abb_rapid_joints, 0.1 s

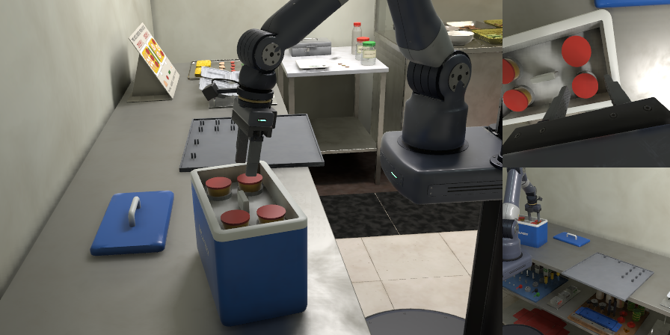R joints -27 37 83 -3 50 14, 518 219 210, 16 3 -99, 26 -97 1, 61. Torso joints 582. Base. Camera 541 1224 629, -3 -92 -39, -100 5 -4
MoveAbsJ [-26.6,37.0,83.2,-3.3,50.5,13.7], vmax, fine, tool0;
g_MoveTo 61.0;
Set_torso [581.7];
Set_base [0.0,0.0,0.0];

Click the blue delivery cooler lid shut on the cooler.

MoveAbsJ [-23.8,37.6,78.9,-2.7,54.2,1.7], vmax, fine, tool0;
Set_base [0.0,-0.1,0.0];
